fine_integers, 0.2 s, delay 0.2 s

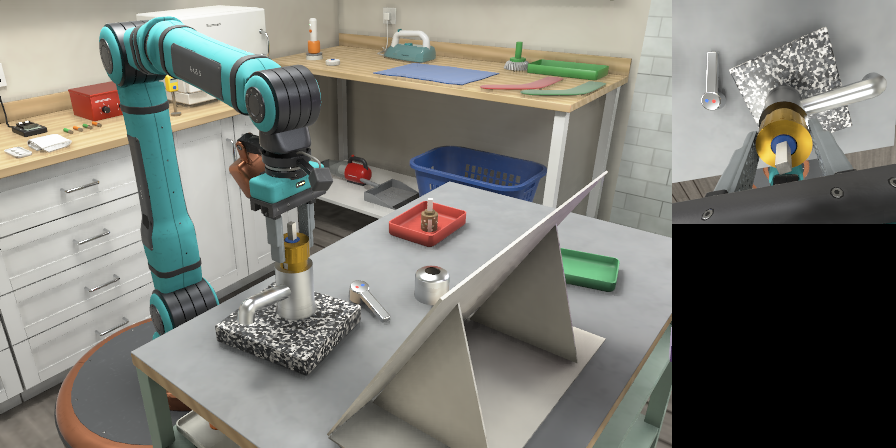R 511 -214 146, 0 0 -100, -24 -97 0, 51. Camera 933 -883 551, -42 80 -43, 89 45 -3
51100,-21439,14599,-31193,3721,-1,5117

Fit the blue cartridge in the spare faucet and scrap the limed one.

51059,-21448,14602,-31407,404,19,6617
